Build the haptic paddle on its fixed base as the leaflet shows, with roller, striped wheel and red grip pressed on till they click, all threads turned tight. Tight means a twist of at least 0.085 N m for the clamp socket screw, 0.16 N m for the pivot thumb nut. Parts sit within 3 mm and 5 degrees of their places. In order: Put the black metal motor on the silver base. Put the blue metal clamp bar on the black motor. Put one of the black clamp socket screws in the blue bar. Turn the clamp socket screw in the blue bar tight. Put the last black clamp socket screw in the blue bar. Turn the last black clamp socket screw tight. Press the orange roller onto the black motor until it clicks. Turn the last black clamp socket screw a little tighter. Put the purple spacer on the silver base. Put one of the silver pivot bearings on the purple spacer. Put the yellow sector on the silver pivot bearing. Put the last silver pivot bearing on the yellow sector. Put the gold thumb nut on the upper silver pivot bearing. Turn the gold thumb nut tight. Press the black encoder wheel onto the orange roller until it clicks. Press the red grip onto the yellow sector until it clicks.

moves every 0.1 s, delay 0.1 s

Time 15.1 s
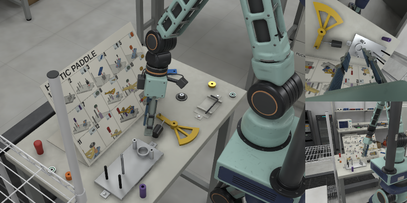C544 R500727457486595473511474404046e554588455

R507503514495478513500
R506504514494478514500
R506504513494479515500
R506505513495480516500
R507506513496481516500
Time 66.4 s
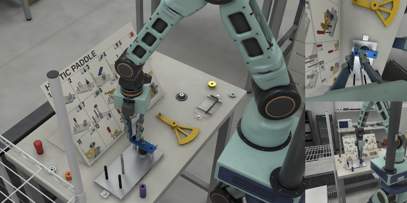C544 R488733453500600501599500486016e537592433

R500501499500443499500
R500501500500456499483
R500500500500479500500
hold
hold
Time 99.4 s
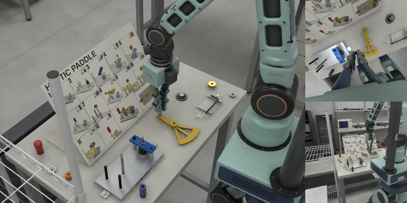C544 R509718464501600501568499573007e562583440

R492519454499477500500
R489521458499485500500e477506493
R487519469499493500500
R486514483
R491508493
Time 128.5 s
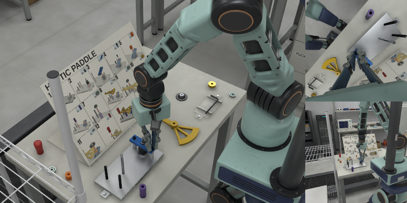C544 R502734442501600499404501472007e541593408

R500500501501557500500
R500500501501558500500
R500500501501557500500e496516471
R500500501501558500500
R501500501501558500500
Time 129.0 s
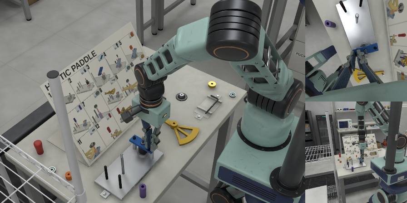C544 R502734442501600499430501571007e538600395

R501500501501553500500
R501499501501532499500e497514482
R501499501501512499500
hold
hold
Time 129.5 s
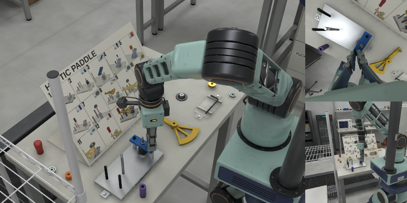C544 R502734442501600500485500599007e536607385

R501499501500500500510
R501499501501500500509
hold
hold
hold
hold
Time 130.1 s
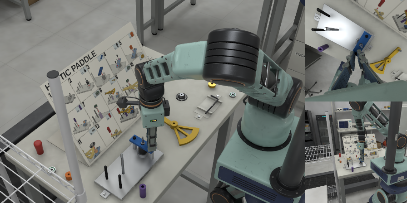C544 R502733443501600500486500599014e537607384

R500501499500495500500
R500501500499475500500
R500500500499455499500
R500499500500445500500
R500500500500443500500e506483523
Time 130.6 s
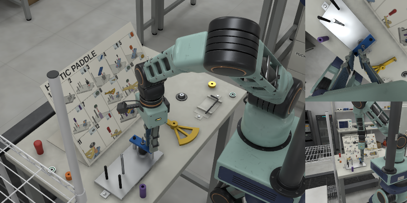C544 R502733443501600500451501587016e537603390

R500500500500442500500
R499500500500444500500
R500499500500443500500
R500499500500442500500e503489523
R500500500500442499500
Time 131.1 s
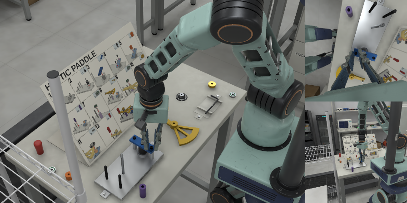C544 R502733443501600500400501498016e541595404

R500500500500443499500
R500500500499443500500
R500500500499444500500
R500500500500443500500e503496516
R500499500500442500500
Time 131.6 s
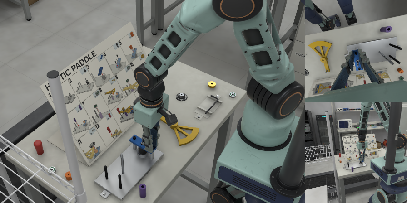C544 R502733443501600500456500410017e542590416

R501500499500442499500
R500500500500444500500
R499500500500444500500
R500500500500443500500e502498512
R500500500500443500500
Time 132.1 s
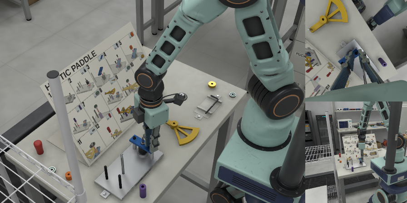C544 R502733443501600500560500420017e544588424

R501500500500443500500
R500500500500442500500
R500500500500444499500
R500500500500444499500e500500509
R500501500499448500483
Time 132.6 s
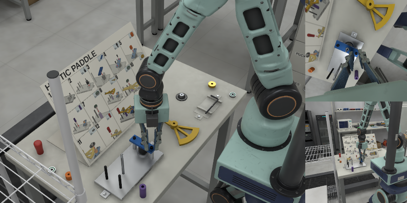C544 R502733443501600501599499517016e545588431

R500501500499467500500
R500500500500489500500
hold
hold
hold
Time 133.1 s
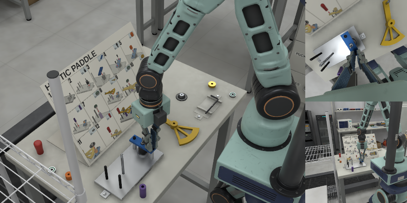C544 R502734443501600500578499563008e545588434

R500500500500504500500
R500500500500524500500
R500500500500545500500
R500500500500553500500
R500500500500554500500e499501486
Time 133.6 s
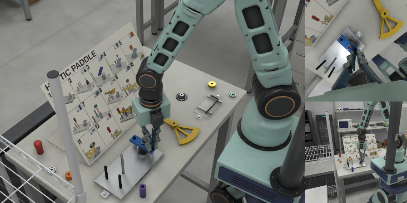C544 R502734443501600500595499531007e545588432

R500500500500556500500
R499500500501555500500
R499500500501555500500
R499500500500556500500
R499500500500555500500e498502485
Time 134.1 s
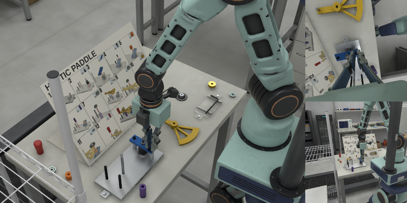C544 R502734443501600500574499433007e544589425

R499500500501555500500
R499499500501556500500
R499499500500554501500
R499499501500556501500e498504481
R499499501501556500500
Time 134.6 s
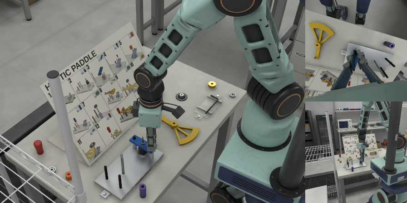C544 R502734442501600500479500402007e543590418

R499499501501556500500
R499500501501555500500
R499500501501556500500
R500500501501555500500e497510475
R500500501501556501500
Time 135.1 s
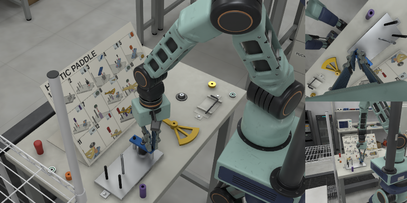C544 R502734442501600500405501470007e541594407

R500500501501557500500
R500500501501557500500e495515472
R500500501501556500500
R500500500501557500500
R500500500500555500500e496520474
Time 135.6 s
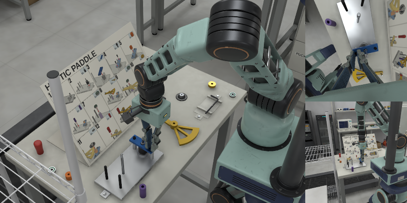C544 R502734443501600500427501569009e538601393

R500500501500555501500
R500500501501552500500
R500500501501533500500
hold
hold
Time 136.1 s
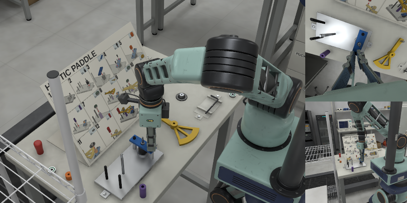C544 R502734442501600500509500600008e536610382

hold
R500500501500500500510
R500500501500500500508
hold
hold
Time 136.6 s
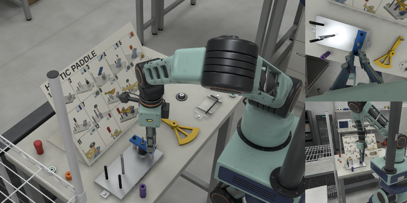C544 R502733443500600500511500599019e536610382

hold
hold
Re501494506
Re504480522
Re507472535
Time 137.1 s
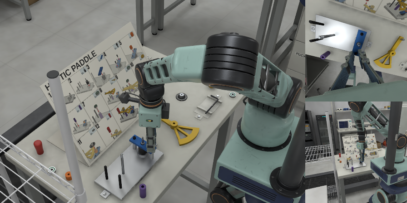C544 R502734443501600500511500599016e536609383

R500500500e508472539
Re507477537
Re506480535
Re505485532
Re505487530
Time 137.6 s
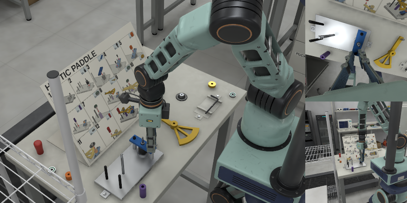C544 R502734443501600500510500599016e540596402

Re504490528
Re504491526
Re504493524
Re503494523
Re502496518
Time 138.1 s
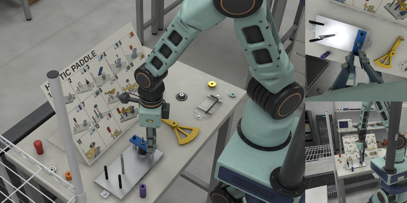C544 R502734443501600500510500599016e543590417

R499499500
hold
hold
hold
R501490500
R500478500500498500500
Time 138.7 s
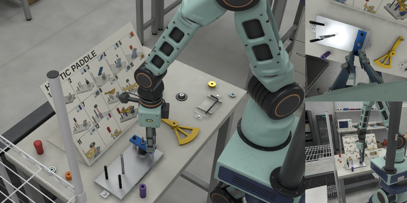C544 R502733443501600500510500599016e543589422

R496467499500489500500
R490462497500478500527
R478464494500472500500
R466472490500470499500
R455486487500468499500
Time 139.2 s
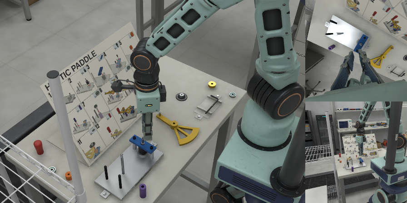C544 R497717442500600500483500599023e556584425

R450499486500467500500
R449509486500467500500
R451515486500468500500
R451521486499468501500
R453524487499468501500
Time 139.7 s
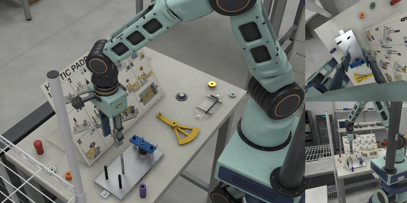C544 R471716435502600501429501571043e538592420

R455526488499468501500
R457529488500468501500
R460532489500469501500
R464533490499473502500
R474530493499484502500
